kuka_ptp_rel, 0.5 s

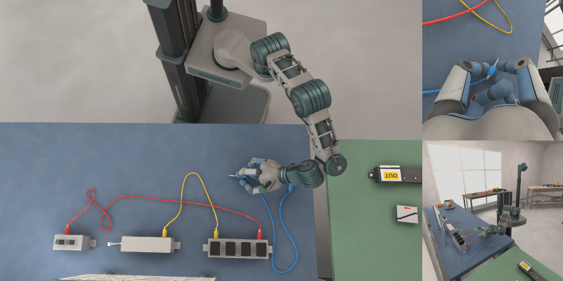R joints 16 30 59 71 80 48 147, 273 -455 29, -75 -16 -64, -21 98 0, 22, tips 0 -20 158, 26 0 158, 0 20 157, 24 0 99. Torso joints 552. Base. Camera 307 -721 1292, -15 27 -95, 94 35 -5

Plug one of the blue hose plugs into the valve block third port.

PTP_REL {A1 -0.53, A2 1.15, A3 1.98, A4 0.02, A5 -2.10, A6 -0.91, A7 2.22}
GRIP(21.6)
